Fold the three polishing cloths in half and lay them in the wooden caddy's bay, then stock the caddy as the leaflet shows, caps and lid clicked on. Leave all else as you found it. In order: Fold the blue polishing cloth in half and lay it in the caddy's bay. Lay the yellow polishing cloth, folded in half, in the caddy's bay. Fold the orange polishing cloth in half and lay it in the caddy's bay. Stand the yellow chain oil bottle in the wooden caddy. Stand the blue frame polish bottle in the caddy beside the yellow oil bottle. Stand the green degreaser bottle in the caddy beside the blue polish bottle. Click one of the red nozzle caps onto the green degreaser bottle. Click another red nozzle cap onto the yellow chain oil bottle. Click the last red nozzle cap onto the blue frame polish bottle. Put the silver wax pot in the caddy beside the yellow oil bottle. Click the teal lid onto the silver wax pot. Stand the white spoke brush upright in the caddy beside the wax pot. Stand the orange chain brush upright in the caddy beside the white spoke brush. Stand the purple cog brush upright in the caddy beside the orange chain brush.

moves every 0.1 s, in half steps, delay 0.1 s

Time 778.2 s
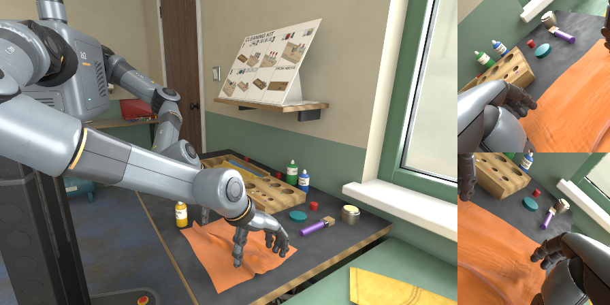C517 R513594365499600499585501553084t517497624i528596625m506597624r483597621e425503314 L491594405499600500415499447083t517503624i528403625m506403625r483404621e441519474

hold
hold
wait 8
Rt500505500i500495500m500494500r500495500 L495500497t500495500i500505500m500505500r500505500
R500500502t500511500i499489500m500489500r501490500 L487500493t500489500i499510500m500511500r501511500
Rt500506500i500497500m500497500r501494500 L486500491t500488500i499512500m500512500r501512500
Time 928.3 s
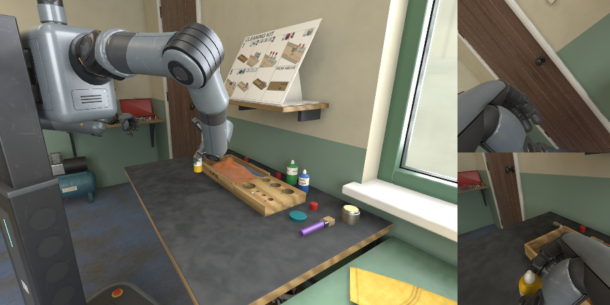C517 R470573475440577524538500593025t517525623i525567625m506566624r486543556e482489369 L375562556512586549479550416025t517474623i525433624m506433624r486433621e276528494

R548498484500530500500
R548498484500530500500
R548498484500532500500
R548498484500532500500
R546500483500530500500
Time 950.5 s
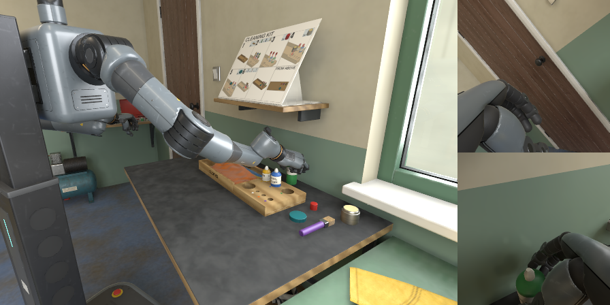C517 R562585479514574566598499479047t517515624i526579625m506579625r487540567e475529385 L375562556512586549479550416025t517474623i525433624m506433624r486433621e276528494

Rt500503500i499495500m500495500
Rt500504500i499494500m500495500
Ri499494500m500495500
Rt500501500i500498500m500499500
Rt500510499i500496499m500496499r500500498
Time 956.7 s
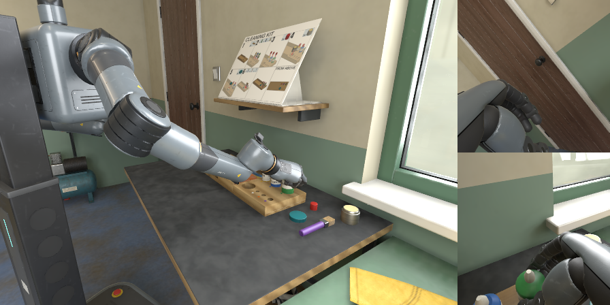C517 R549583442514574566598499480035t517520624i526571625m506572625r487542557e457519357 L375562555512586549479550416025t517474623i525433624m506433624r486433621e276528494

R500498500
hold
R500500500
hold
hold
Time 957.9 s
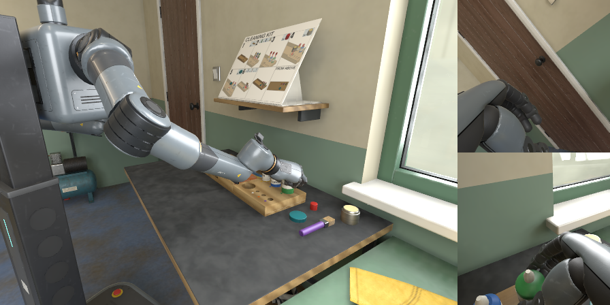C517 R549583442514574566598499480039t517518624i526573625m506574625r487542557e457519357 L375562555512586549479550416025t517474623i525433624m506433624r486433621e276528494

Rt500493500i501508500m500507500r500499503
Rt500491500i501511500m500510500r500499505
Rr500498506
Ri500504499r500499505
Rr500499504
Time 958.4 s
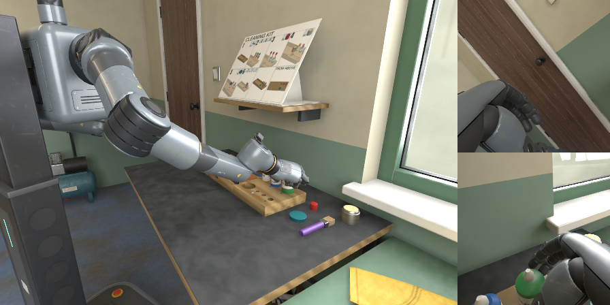C517 R549583442514574566598499480059t517509624i527585625m506584625r487540563e457519357 L375562555512586549479550416025t517474623i525433624m506433624r486433621e276528494

Rr500500503
hold
hold
Re496506501
Re483524505
Rt500501500e471540510
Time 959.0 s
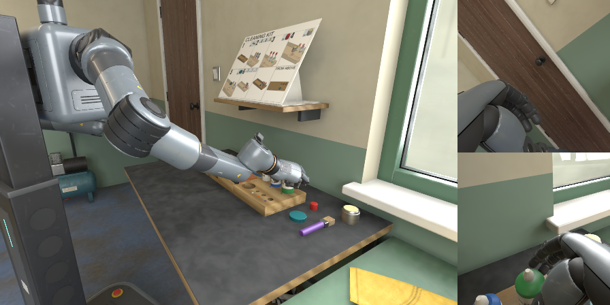C517 R549583442514574566598499480060t517508624i527585624m506585625r487540566e457519357 L375562555512586549479550416025t517474623i525433624m506433624r486433621e276528494

R500498500e466548515
Re465550519
Re464552525
Re463552531
R502500500e461552539
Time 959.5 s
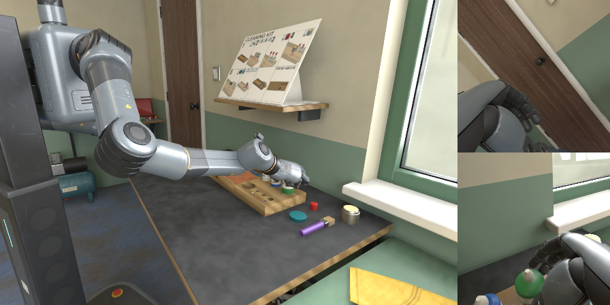C517 R549582442514574566598500480059t517509624i527585624m506585625r487540566e448532361 L375562555512586549479550416025t517474623i525433624m506433624r486433621e276528494

Re462554545
Re469542539
hold
hold
hold
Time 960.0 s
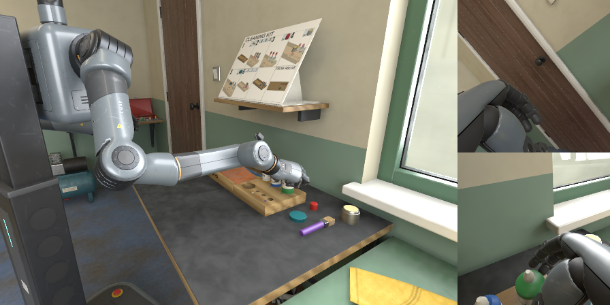C517 R549582442514574566598500480059t517509624i527585624m506585625r487540566e440543370 L375562556512586549479550416025t517474623i525433624m506433624r486433621e276528494

R497486487i500499501m500499500
R493472474t500505500i500497500m500497499
R496468469t500501500i500498500m500499500
R502472470498500500500t500505500i500497500m500497500
R512482470490490500500t500499500i500501500m500501500
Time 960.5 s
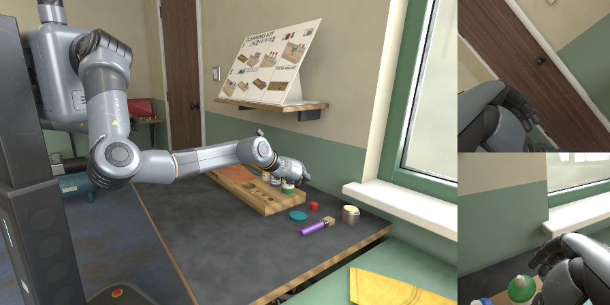C517 R549578438514574566598500480055t517511624i527582625m506583625r487540566e439540366 L375562556512586549479550416025t517474623i525433624m506433624r486433621e276528494

R524490472482478500500i500501500
R532496472479474502500m500501500
R534500472479474504500
R533504478479474502500
R532508484478474499500
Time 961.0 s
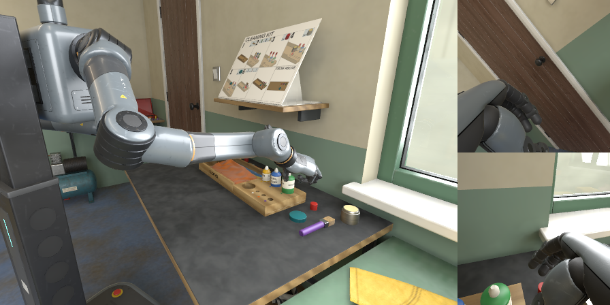C517 R555576430502583555600499498056t517511624i527583625m506583625r487540566e452523356 L375562555512586549479550416025t517474623i525433624m506433624r486433621e276528494

R533514490478474497500
R531518496480474496500
R531522500480474496500
R530524502478474496500
R526526503481478494500
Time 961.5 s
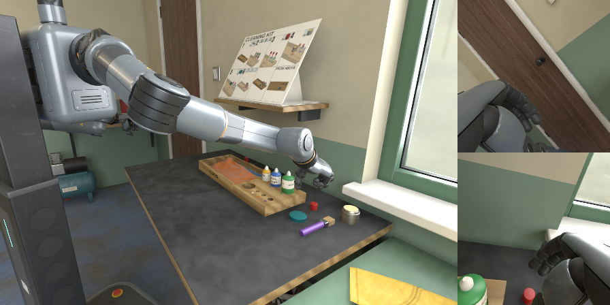C517 R563580427492593537597499523056t517511624i527583625m506583625r487540566e468509360 L375562555512586549479550416025t517474623i525433624m506433624r486433621e276528494

R520528504485482495500
R513532507489486496500
R506532509491490496500
R501522506
hold
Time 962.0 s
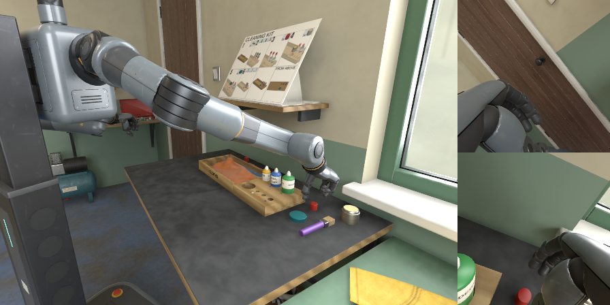C517 R568589428491597522592500539056t517511624i527583625m506583625r487540566e475510368 L375562555512586549479550416025t517474623i525433624m506433624r486433621e276528494

hold
hold
R500510500t500505500i499494500m500494500
R500522500t500510500i499490500m500490500
R500526500502500502500t500505500i500497500m500497500
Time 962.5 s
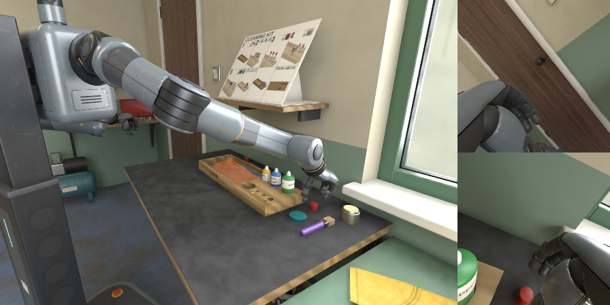C517 R568591428491597522592499539054t517511624i527582625m506582625r487540566e476511368 L375562555512586549479550416025t517474623i525433624m506433624r486433621e276528494

R500526500t500500499i500499500m500499500
R500520498t500503500i500497500m500497500
R500510498t500506499m500495499
R500508500t500501500i500498500m500498500
R500508500t500502500i500498500m500498500
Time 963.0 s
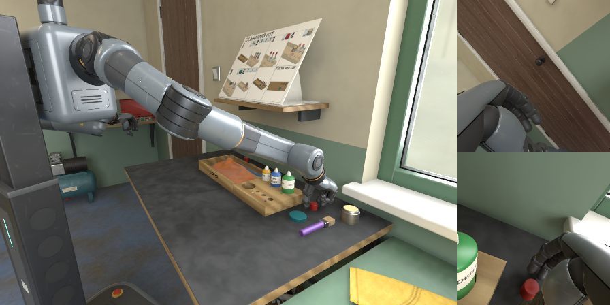C517 R568596428490597523592500539038t517519624i526574625m506574625r487540566e476515371 L375562555512586549479550416025t517474623i525433624m506433624r486433621e276528494

R500506500t501509499i500495499m500495499r500500498
Rt500502500i500498500m500499500r500500501
Rt500499500i500501500m500501500r500500501
hold
Rt500501500i500497500m500498500
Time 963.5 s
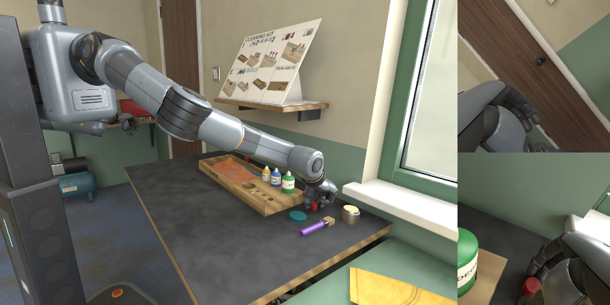C517 R568598428490597523592500539031t517523623i526571625m506571624r487540567e476516372 L375562555512586549479550416025t517474623i525433624m506433624r486433621e276528494

Rt500504500m500496500
Ri500495500m500496500
Rt500504500i500495500m500496500
Rt500503500i500495500m500496500
Rt500503500i500495500m500496500
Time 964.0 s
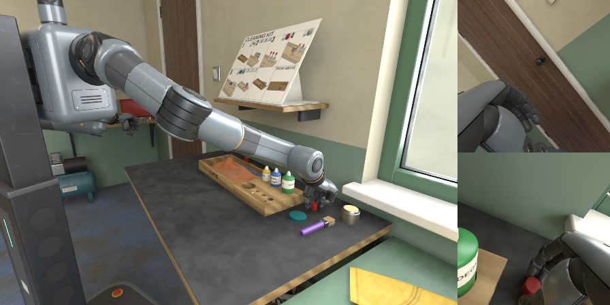C517 R568598428490597523592500539025t517526623i525567625m506568624r487540567e476516372 L375562555512586549479550416025t517474623i525433624m506433624r486433621e276528494

Rt500503500i500495500m500496500
Rt500503500i500495500m500496500
Rt500499500i500501500m500495500
Ri500501499m500495500
Rt500506499i500495499m500498499
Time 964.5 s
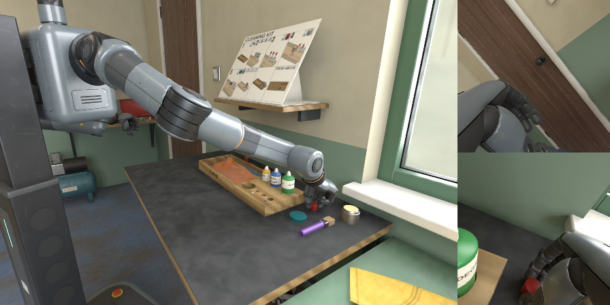C517 R568597428490597523592500539018t517528624i525562625m506562625r487540567e476516372 L375562555512586549479550416025t517474623i525433624m506433624r486433621e276528494

Rt501519495i499489497m500495497r500500497
Rt501521494i499489497m500494497
Rt502522493i499489496m500492496r500500497
Rt503522493i499488496m500491496r500500497
Rr500500497
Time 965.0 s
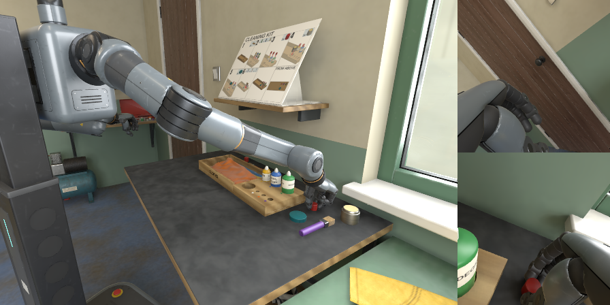C517 R568597428490597523592500539014t516530623i525561625m506561624r487540564e476516372 L375562555512586549479550416025t517474623i525433624m506433624r486433621e276528494

Rr500500497
R500498500r500500497
R500486500
R498472502r500501497
R495462503e502470482
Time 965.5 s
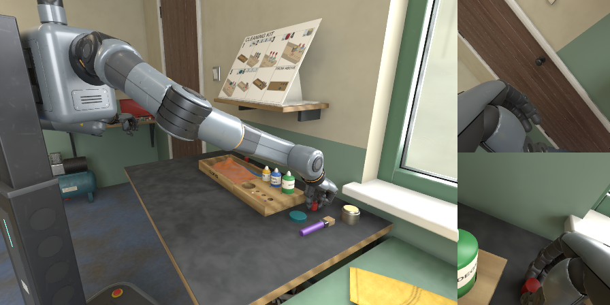C517 R568596428490597523592500539014t516530623i525561625m506561624r487540559e476515371 L375562556512586549479550416025t517474623i525433624m506433624r486433621e276528494

R493458503
R491452504t504522493r500501499
R487450505
R484448509t504523491i499487495m500490495r500501499
R481450510t504525491i499485495
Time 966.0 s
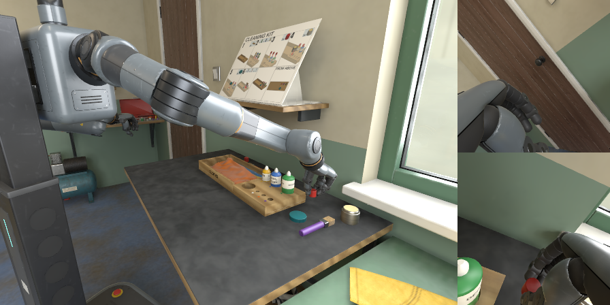C517 R566586428491597522592500539014t516530623i525561625m506561624r487542557e475506365 L375562555512586549479550416025t517474623i525433624m506433624r486433621e276528494

R479456514t504527489i499484494m500488494
R478460516t505529489i499483494m500487494
R476466517t505530488i499482493
R474472519
R474474519
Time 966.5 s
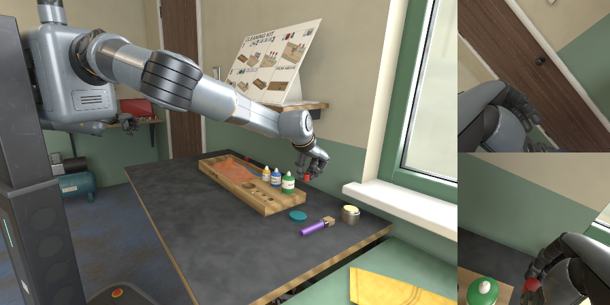C517 R560572433491597522592500539014t517531623i525561625m506561624r486543556e473500360 L375562556512586549479550416025t517474623i525433624m506433624r486433621e276528494

R474476517
R483486511
hold
hold
hold
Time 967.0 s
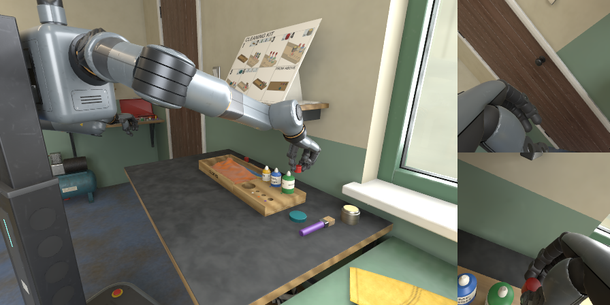C517 R555568436491597522592500539014t517531623i525561625m506561624r486543556e471498358 L375562555512586549479550416025t517474623i525433624m506433624r486433621e276528494

R489500512
R481498525e500498500
R478500526e502502502
R479502524
R484504517
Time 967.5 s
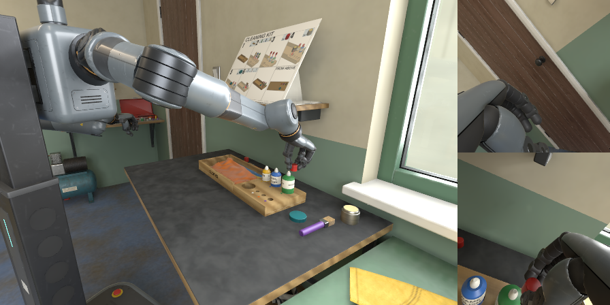C517 R552568440490597522592500539014t517531623i525561625m506561624r486543556e471499358 L375562555512586549479550416025t517474623i525433624m506433624r486433621e276528494

R491504512
R496502507500498500500
R498500502
hold
hold
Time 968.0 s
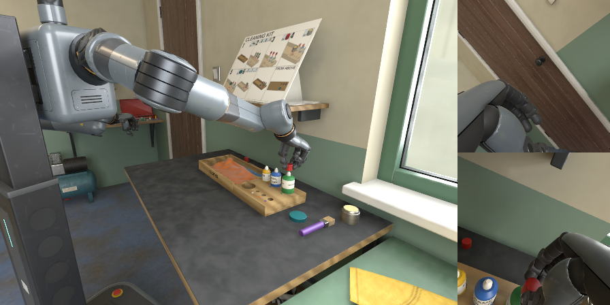C517 R549569443490597522592500540014t517531623i525561625m506561624r486543556e471500359 L375562555512586549479550416025t517474623i525433624m506433624r486433621e276528494

hold
R500502498
R500506498
R500508500
R500506500
R500506500
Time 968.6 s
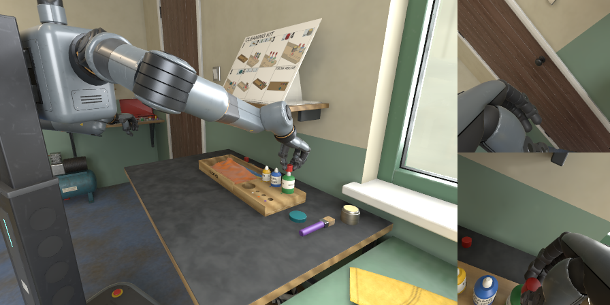C517 R549570443490597522592500540014t517531623i525561625m506561624r486543556e471501359 L375562555512586549479550416025t517474623i525433624m506433624r486433621e276528494

R500506500
R500508500
R500506500
R500504500
R500504500
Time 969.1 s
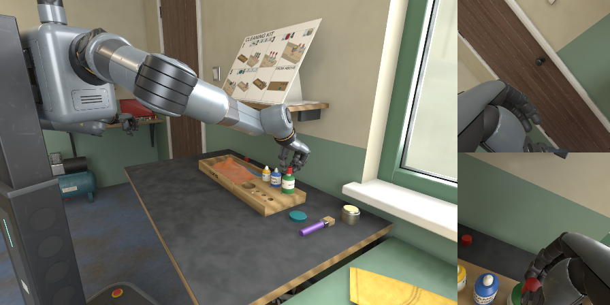C517 R549571443490597522592500540014t517531623i525561625m506561624r486543556e471502359 L375562555512586549479550416025t517474623i525433624m506433624r486433621e276528494

R500506500
R500506500
R500504500
R500502500
R498502500
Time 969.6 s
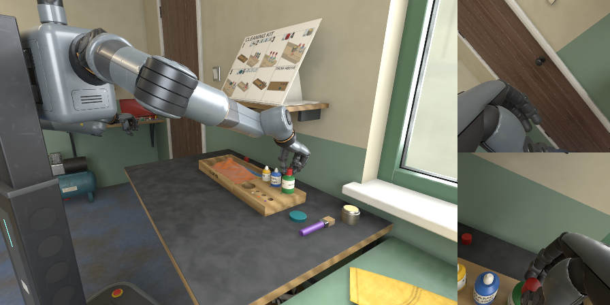C517 R549573443490597522592500540014t517531623i525561625m506561624r486543556e471503359 L375562555512586549479550416025t517474623i525433624m506433624r486433621e276528494

R498504500
R500504500
Rt505529488i498481492
R500504500
R500506500
hold
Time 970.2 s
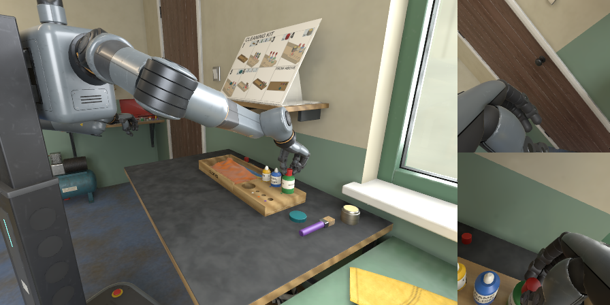C517 R549573443490597522592500540014t517531623i525561625m506560624r486543556e471503360 L375562555512586549479550416025t517474623i525433624m506433624r486433621e276528494

R498508500
R500510500
hold
R498512498
hold
R500514498
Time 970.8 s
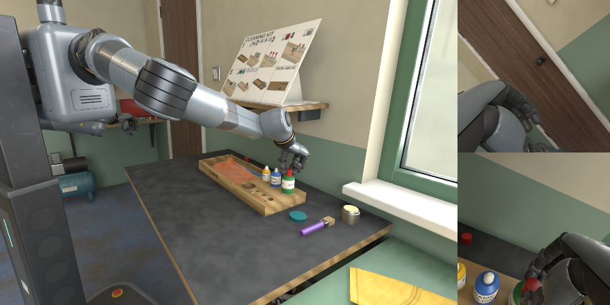C517 R549574443491597522592500540014t517531623i525561625m506560624r486543556e471504360 L375562555512586549479550416025t517474623i525433624m506433624r486433621e276528494

R498514500
hold
hold
R498508498
R498504498
R500500500
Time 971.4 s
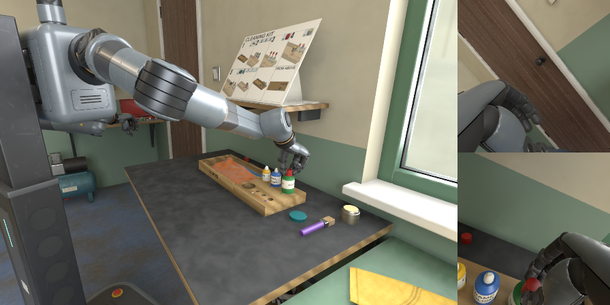C517 R549574443491597522592499540014t517530623i525560625m506560624r486543556e471504360 L375562555512586549479550416025t517474623i525433624m506433624r486433621e276528494

R498496500
R498492500
R500488500
hold
hold
